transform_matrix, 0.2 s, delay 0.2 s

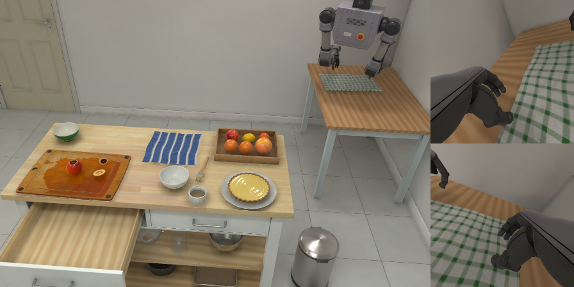R 475 -125 79, -3 27 -96, 96 27 5, 44, tips 15 17 124, 23 77 125, 5 77 125, -11 40 66, -27 38 59. L 482 173 79, 1 -15 -99, -98 20 -4, 44, tips 15 -17 125, 23 -76 125, 5 -77 125, -11 -40 66, -27 -38 60. Base. Camera -2738 -407 1452, 71 39 -58, 49 -87 2
right matrix: -0.276 0.961 -0.031 0.475 0.922 0.273 0.274 -0.125 0.272 0.047 -0.961 0.079; gripper: 0.044; thumb: 0.015 0.017 0.124; index: 0.023 0.077 0.125; middle: 0.005 0.077 0.125; ring: -0.011 0.040 0.066; little: -0.027 0.038 0.059
left matrix: -0.203 -0.979 0.012 0.482 -0.969 0.199 -0.150 0.173 0.144 -0.042 -0.989 0.079; gripper: 0.044; thumb: 0.015 -0.017 0.125; index: 0.023 -0.076 0.125; middle: 0.005 -0.077 0.125; ring: -0.011 -0.040 0.066; little: -0.027 -0.038 0.060
base: 0.000 0.000 0.000

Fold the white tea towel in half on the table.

right matrix: -0.325 0.945 -0.028 0.510 0.921 0.323 0.218 -0.121 0.216 0.045 -0.975 0.075; gripper: 0.034; thumb: 0.015 0.022 0.124; index: 0.023 0.072 0.125; middle: 0.005 0.071 0.125; ring: -0.012 0.040 0.066; little: -0.027 0.038 0.060
left matrix: -0.202 -0.979 0.012 0.482 -0.969 0.198 -0.150 0.173 0.144 -0.042 -0.989 0.079; gripper: 0.045; thumb: 0.015 -0.018 0.125; index: 0.023 -0.077 0.125; middle: 0.005 -0.076 0.125; ring: -0.012 -0.040 0.066; little: -0.027 -0.037 0.059
